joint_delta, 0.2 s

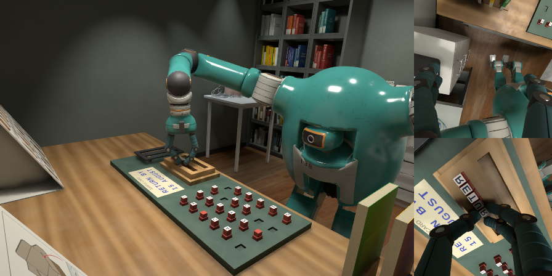R joints 123 99 -97 119 -75 80 86, 425 -334 63, -6 3 -100, -74 67 7, 4, tips 0 -11 145, 12 13 147, -12 8 145. L joints 150 97 -72 118 -46 115 -25, 329 277 321, 0 -1 -100, -1 -100 1, 126, tips 0 75 145, 12 -74 147, -12 -74 147. Torso joints 366. Base. Camera 1002 219 376, -75 -60 -29, -63 77 4

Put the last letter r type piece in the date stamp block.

R500500500500500500500502t500498500i500502500m500501500 B500500500
